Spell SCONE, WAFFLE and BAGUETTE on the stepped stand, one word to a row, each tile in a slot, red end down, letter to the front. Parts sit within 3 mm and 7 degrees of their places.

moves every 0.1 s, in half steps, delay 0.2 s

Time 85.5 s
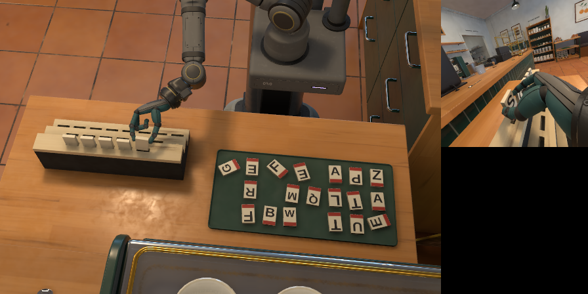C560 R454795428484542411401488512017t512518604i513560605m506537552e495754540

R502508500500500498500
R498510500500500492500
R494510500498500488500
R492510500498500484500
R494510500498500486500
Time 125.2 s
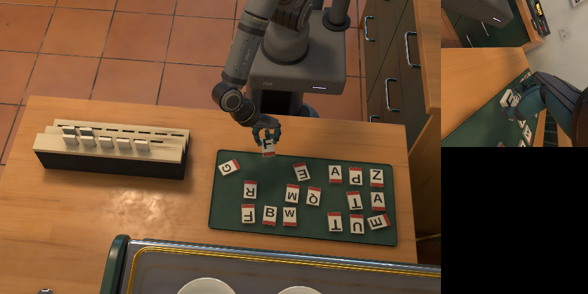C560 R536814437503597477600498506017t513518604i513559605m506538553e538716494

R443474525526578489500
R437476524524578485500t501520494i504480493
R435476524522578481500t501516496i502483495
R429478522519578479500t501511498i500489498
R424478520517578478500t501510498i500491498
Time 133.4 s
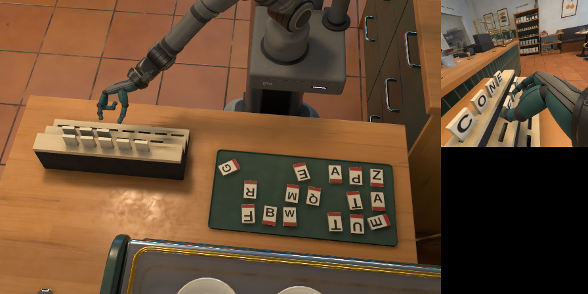C560 R432798447480560422403498524025t512513605i512565606m506536560e523721496

R584462438548512481500e595504448
R594464428552512481500e581512454
R606470421555510479500e563518456
R614478415555508479500e545528453
R622490411555504479500
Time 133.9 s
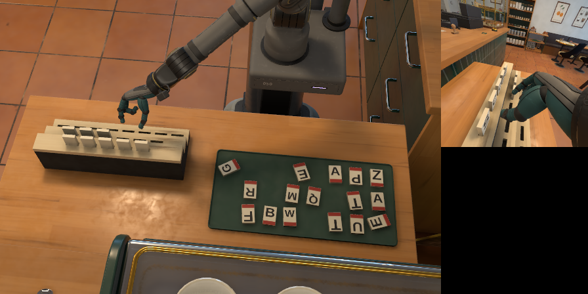C560 R449790436482585451406500535025t512513605i512565606m506536562e545719487

R626500409553500479500
R628512409550496481500
R628524411548492481500
R628536415542486483500
R628548419538482485500
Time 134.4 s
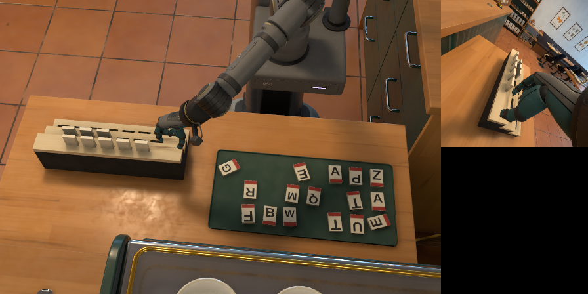C560 R476788419495599490407499538025t512513605i512565606m506536562e553727475

R626560423530478489500
R624572427522474493500
R616586433512470496500
R609598443504468498500
R585600456500470498500
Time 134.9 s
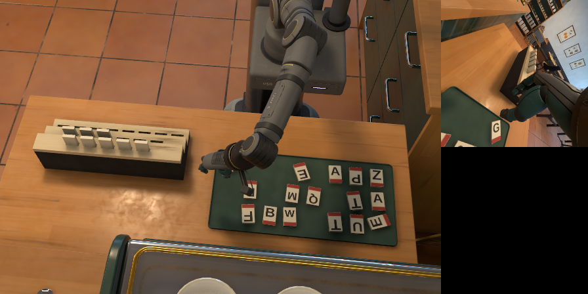C560 R504799401504599517403499524025t512513605i512565606m506536562e556743463

R561592470498474500500
R534570483498482500500
R516548494500488500500
R504526498
hold
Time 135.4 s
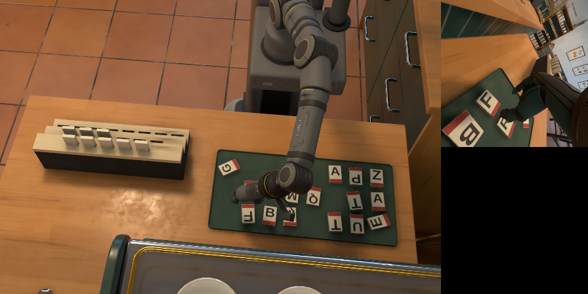C560 R522819392500598519400499503025t512513605i512565606m506536562e564753460

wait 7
R498500502
hold
hold
hold
R500504494t500498500i500502500
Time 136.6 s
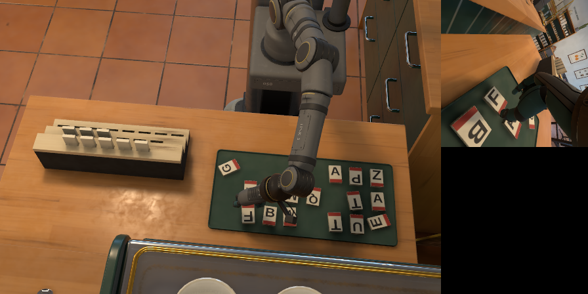C560 R522822392500598520400500501025t512513605i512565606m506536562e564754459

R500512486
R499520478498498498500
R499526476
R501528480
R500528486500498500500
R500522492
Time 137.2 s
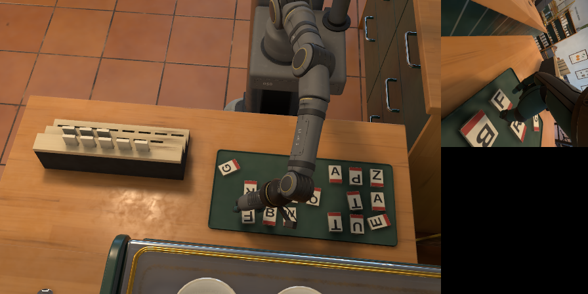C560 R523825389500598519400500500027t512512605i512567606m506536562e562759458

R500516496
hold
hold
Ri501500500
hold
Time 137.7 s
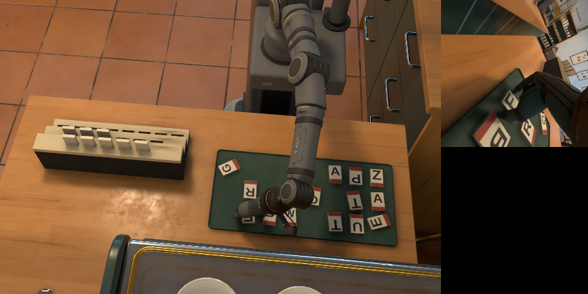C560 R523830387500598519400500499027t512512605i512567606m506536562e560764456

hold
Rt500505500i500495500
hold
Rt500505500i500495500
Rt500505500i500494500
Rt500505500i500494500
Rt501502500i501497500
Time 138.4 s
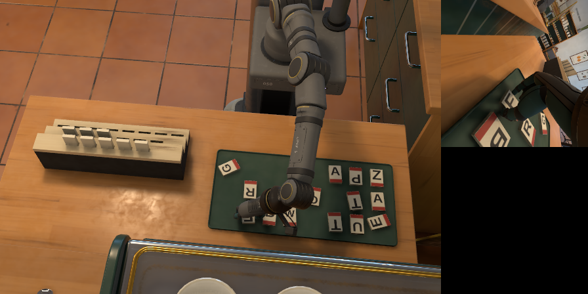C560 R523830387500598519400500499021t512516605i512563606m506536562e560764456

Rt501513497i502486496m500500499
Rt503524492i504475491m500500497
Rt503526491i504474490
Rt502522493i503479493m500500497
R498496502t501513497i501487497m500500497
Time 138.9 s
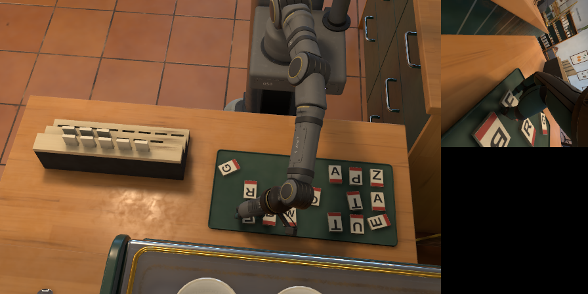C560 R523830387500598519400500499017t512518604i513559605m506536560e560764456

R498488502t501509498i501491498
R496472506498500500500m500500497
R494452512496500500500t501508499i502493499
R491436522490500500500i501492499m500500498
R483424534482500502500t501510498i501491498m500500498
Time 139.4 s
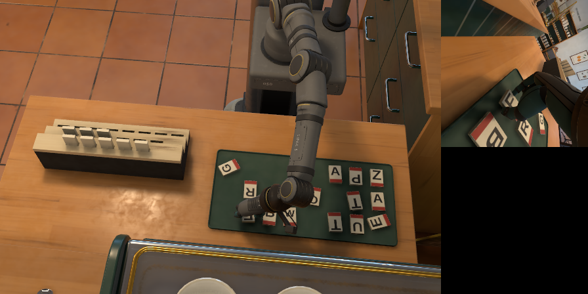C560 R523828387500598519400500500017t513518604i512559605m506537556e561762457

R469418551474500503500t501511498i501490498m500501498
R454414567464502503500t501512498i501489498
R436416582456502503500i502488497
R422422592450502503500t501514497i502486497
R410432596448500503500t500511498i501488498
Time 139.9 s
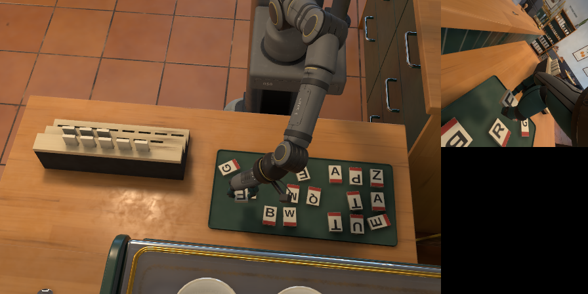C560 R516810396498600500400498500018t513518604i513560605m506537553e567739467

R402442597446500503500t501513497i501487497
R396452593446500505500t501511498i501489498
R392460591446500505500t501509498i501491498
R388466587444500505500t501508498i501492498
R382472585444500505500
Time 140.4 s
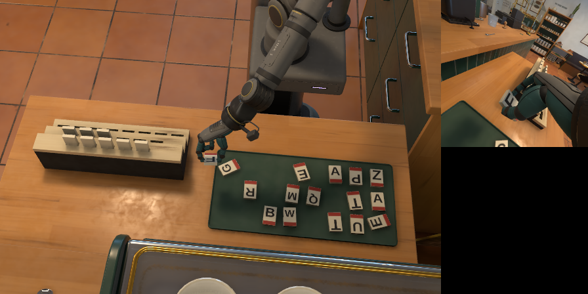C560 R496796415495591460400495501018t513518605i513560606m506538553e567718489

R378478579442502507500t501508499m500500501
R374486575442502507500t501510498i501491498
R372494567440502510500t500512498i501489498e416532434
R370506561440500510500m500500499e396556417
R371522553440500510500t501514497i502487497e378584407
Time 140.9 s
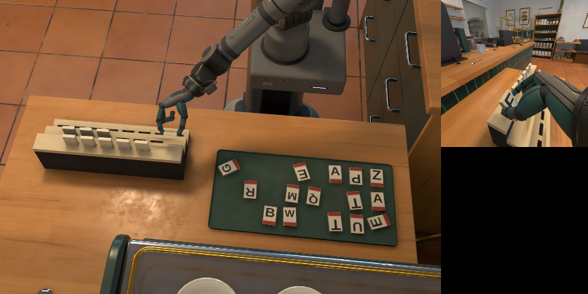C560 R470790432491566425400492505018t513518604i513559605m506537554e560716491

R373540545440500510500t501515497i502484496e358608420
R389554537446500509500t502516496e362616442
R413564524456500507500t502517496i503483495
R442560511470500505500t502518496i503482495
R468548503
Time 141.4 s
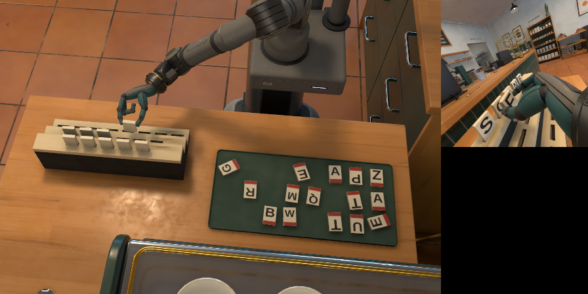C560 R443796441488528405401488509017t512518604i512559605m506537553e533734474

R486532500t501513497i501487497
Rt501508498i501492498
R500506500500502500500t501508499
hold
Rt501510498i501491498
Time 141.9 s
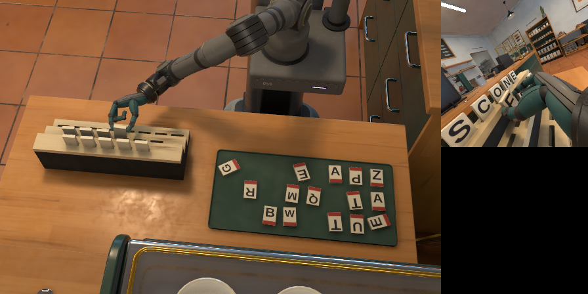C560 R437804442488518402401488510018t512518604i513559605m506537553e522746471

R500498498t501511498i501490498
hold
Rt501511498
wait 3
R502502500
R502504498502500502500
R502506498
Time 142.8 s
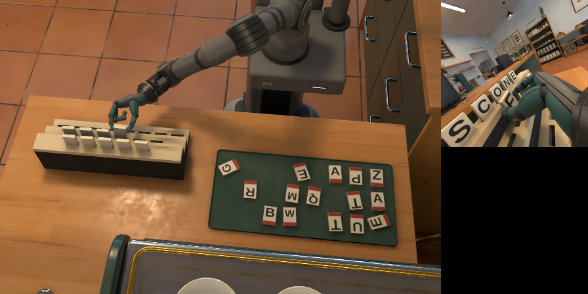C560 R437804442487519403401488511018t513518605i513559605m506537553e522746471

R502506498
R502506500
R502508500
R502508500
R502508500500500498500
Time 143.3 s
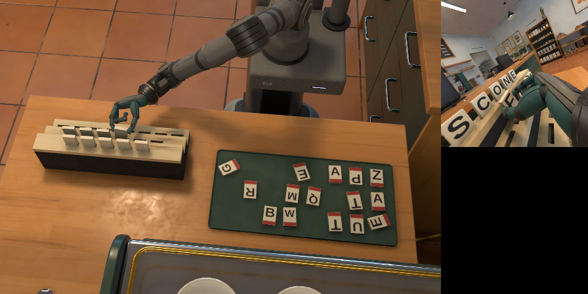C560 R437805442487519403401487510018t513518605i513559605m506537553e522747471

R502508500500500496500
R500508500498500492500
R496510500498500488500
R494510498498500486500
R494510500500500486500
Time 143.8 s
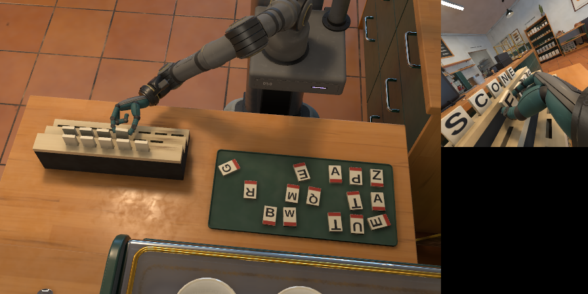C560 R438807442488519403401489511018t513518605i513559605m506537553e521747471

R496508500500500488500
R496506500
R498504500500500496500
hold
hold
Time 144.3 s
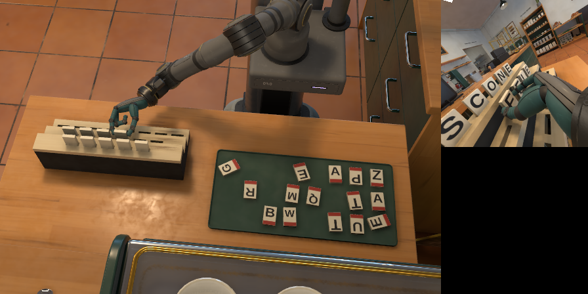C560 R436809442489519402401499510018t513518605i513559605m506537553e520747472

hold
hold
hold
R502500498
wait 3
R500500500t501508499i501492499
Rt500503500i500497500
Rt500499500i500501500
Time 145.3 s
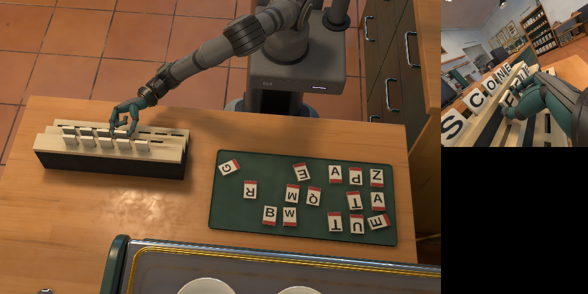C560 R437810442489519402401499511018t513518605i513559605m506537553e520747472

Rt500499500
Rt500498500i500502500
Rt500498500i500502500
Rt500497500i500503500
Rm500499503
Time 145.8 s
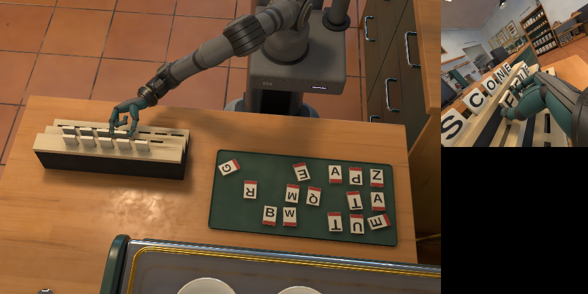C560 R437810442489519402401499511021t512516605i512562606m506537553e520747472

Rt500499500m500499506
hold
hold
hold
hold
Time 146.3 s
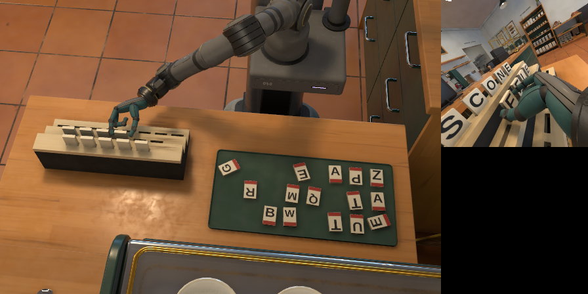C560 R437810442489519402401499511024t512513605i512564606m506536558e520747472

R502498506e504502496
R504498516
R521494527506498498500
R539492535512492498500m500500502
R569488528522478499500
R592488514532464501500m499500503e544458499
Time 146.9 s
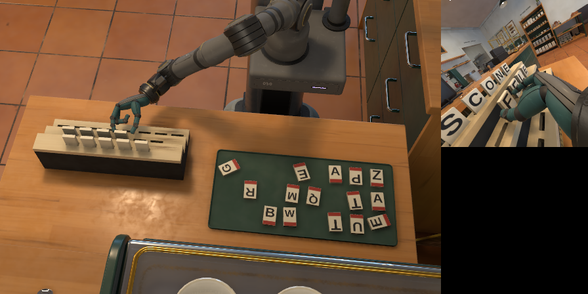C560 R439809445490521403401499510024t512513605i512564606m506536559e521747472

R614488495540452503500e560454496
R628490481544446505500e572454496
R635492471544442507500m500500501e580456498
R637494464542440511500e586460500
R637496460540438515500e590464504
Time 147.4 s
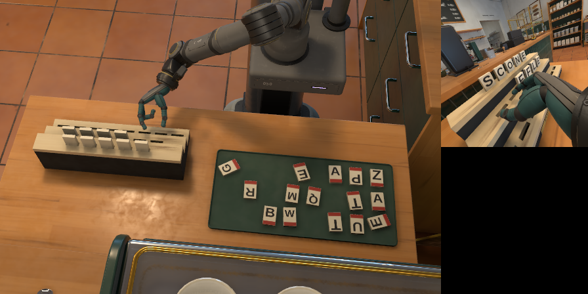C560 R462808446517546413402499480024t512513605i512565606m505536562e531738472

R639498458539436519500e594468508
R639498456535436521500e596470514
R639498452533436523500e601474519
R639498450529436525500e601480525
R637500452527436527500e601486529
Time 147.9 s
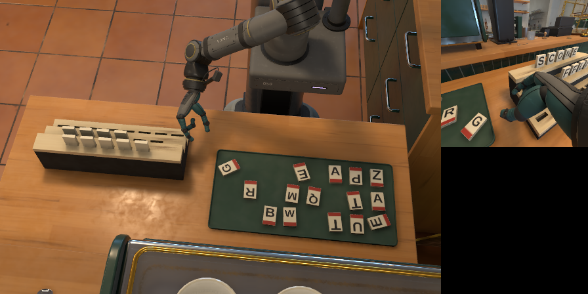C560 R490808440541569441418499442024t512513605i512565606m505536562e551729473

R637502452523436529500e597492534
R637502452519436532500e593498538
R637502452515436534500e589502542
R635502453511434534500e583508542
R635504453507434534500e575512540
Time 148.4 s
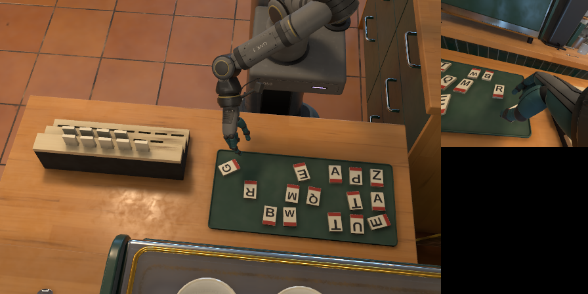C560 R520809431544587478455500411024t512513605i512565606m505536562e573726480

R633506453505434534500e569516538
R631506455501434534500e563518536
R631506457499432534500e557520533
R629506457493432534500e549522529
R627508457491430532500e543524525
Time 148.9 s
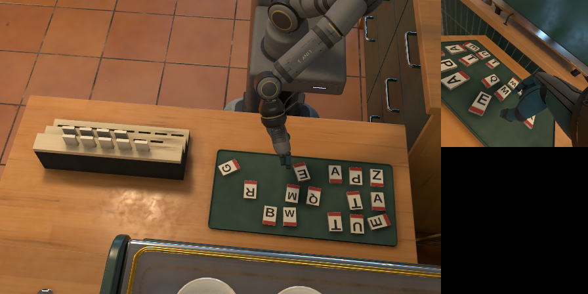C560 R549810421523597500503500400024t512513605i512565606m505536562e590729488

R621510459487430530500e537526519
R619510461483430528500e532526513
R613510463479428527500e528526507
R609512463477428525500e524528501
R605514463475426523500e520530495
